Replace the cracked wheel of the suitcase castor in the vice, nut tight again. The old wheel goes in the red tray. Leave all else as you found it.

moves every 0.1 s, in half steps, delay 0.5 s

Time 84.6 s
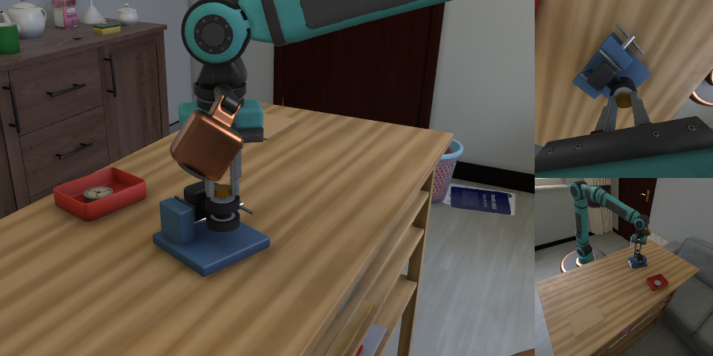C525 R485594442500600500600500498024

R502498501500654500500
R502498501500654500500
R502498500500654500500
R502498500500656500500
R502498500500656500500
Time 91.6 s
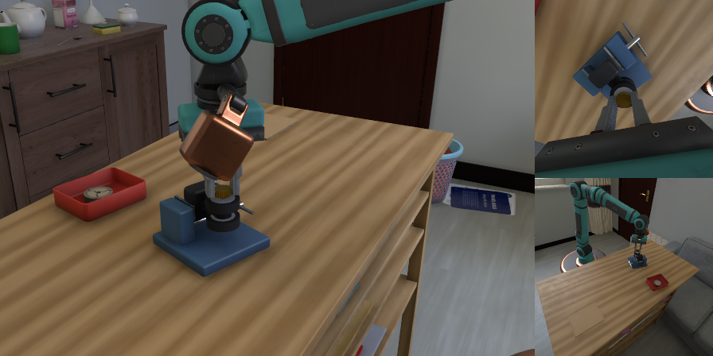C525 R485594442500600500600500509024

R503498500500654500500
R502498501500656500500
R502498501500656500500
R502498500500654500500
R502498500500654500500
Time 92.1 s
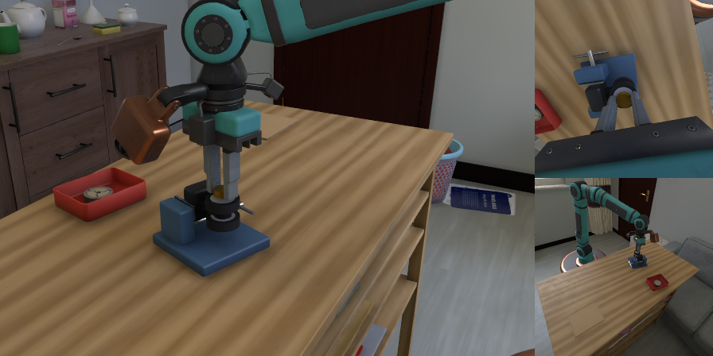C525 R485594442500600500558500418024

R502498500500654500500
R502498499500654500500
R503498500500654500500
R503498500500654500500
R503498499500654500500
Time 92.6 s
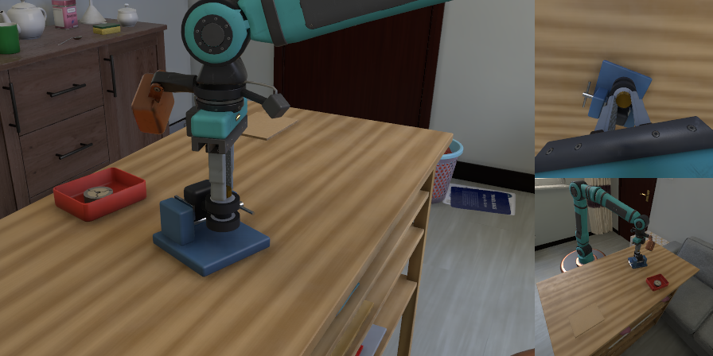C525 R485594442500600500458500409024

R502498501500654500500
R502498500500654500500
R502498500500654500500
R502498499500654500500
R502498499500654500500
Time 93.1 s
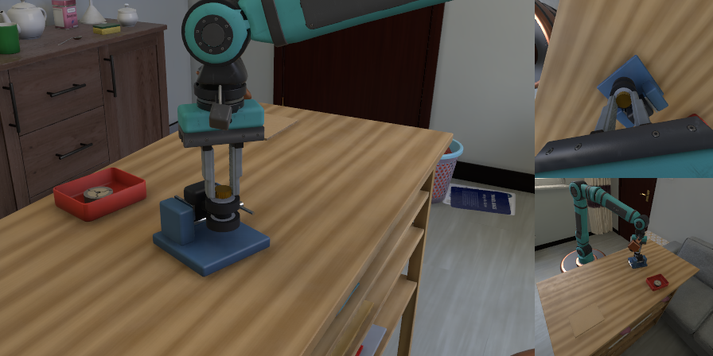C525 R485594442500600500400500490024

R501498499500648500500
R502498501500608500500
R502498501500564500500
hold
hold
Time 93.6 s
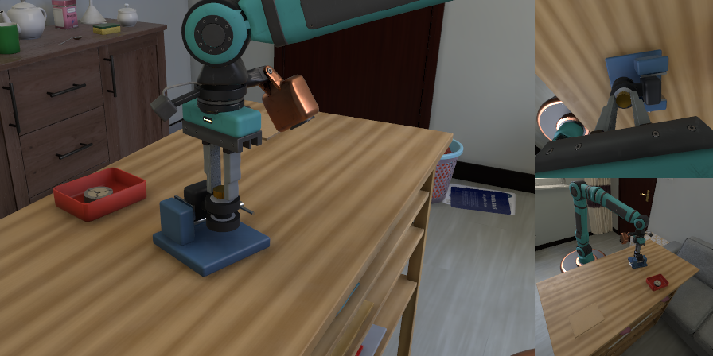C525 R485594442500600500441500581024

hold
hold
R502498500500500502510
R502498500500500502507
R502498500500492500500
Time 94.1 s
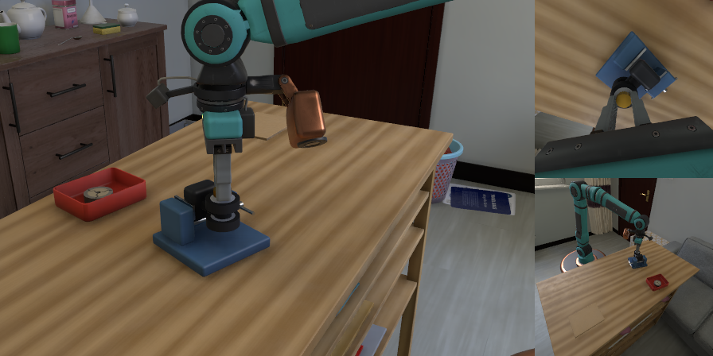C525 R485594442500600500485500599024

R502496500500454500500
R502498500500408500500
R502496500500372500500
R502498501500354500500
R501498498500348500500
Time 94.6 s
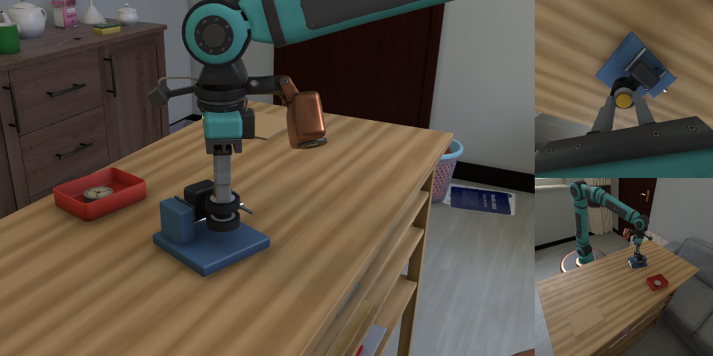C525 R485594442500600500485500599031

R501498498500346500500
R502498499501346502500
R503496501501346502500
R502496501500346502500
R502496500500346500500
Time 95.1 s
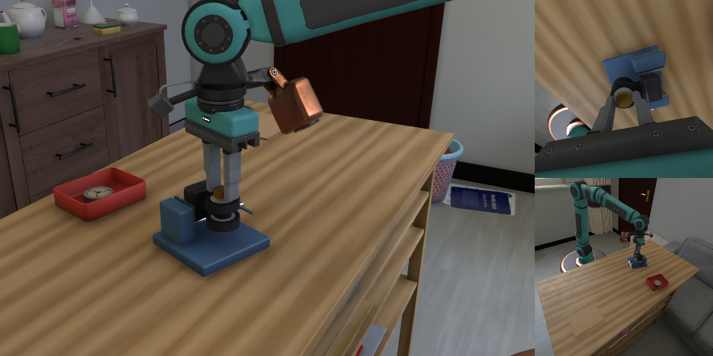C525 R485594442500600500420500560031

R502498500500346500500
R502498501500346500500
R502498501499346502500
R503498500499346501500
R503498501498346501500
